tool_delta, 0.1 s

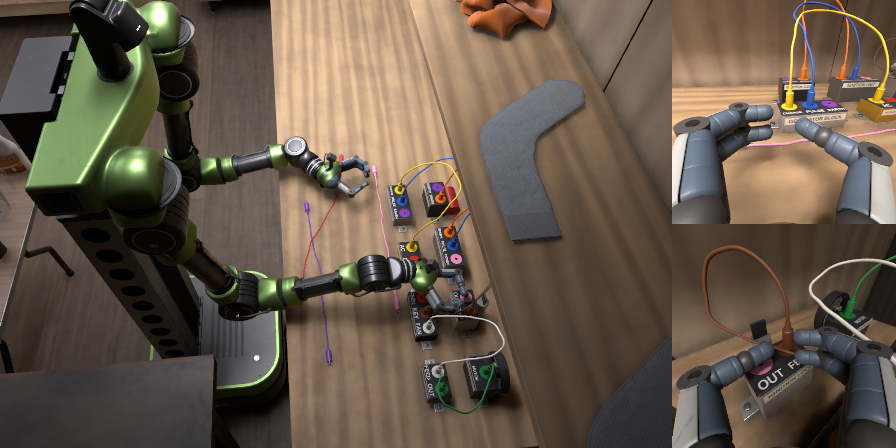R 314 1193 592, 84 17 -51, -51 -7 -86, 19, tips 0 -19 130, 12 18 130, -12 18 131. L 95 1218 1003, 99 2 -11, -11 6 -99, 21, tips 0 20 130, 12 -19 131, -12 -18 131. Base. Camera 1284, 0 82 57, 100 0 0

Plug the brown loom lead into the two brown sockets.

R500500502501501500501t500498500i500502500m500502500 L500500500500500500499t500500500i500500500m500500500 B500500500
